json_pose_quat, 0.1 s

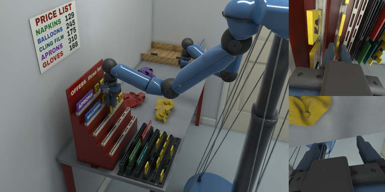R 371 -342 212, 0 0 -100, 0 -100 0, 94. L 640 198 263, 0 0 -100, -100 0 0, 18. Base. Camera 66 1286 1097, 28 -79 -54, -94 -34 1
{"right": {"position": [0.371, -0.342, 0.212], "rotation": [0.000, -1.000, 0.000, 0.000], "gripper": 0.094}, "left": {"position": [0.640, 0.198, 0.263], "rotation": [0.000, -0.708, 0.706, -0.001], "gripper": 0.018}, "base": [0.000, 0.000, 0.000]}

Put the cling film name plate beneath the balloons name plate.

{"left": {"position": [0.636, 0.199, 0.297], "rotation": [0.030, -0.708, 0.705, -0.030]}}
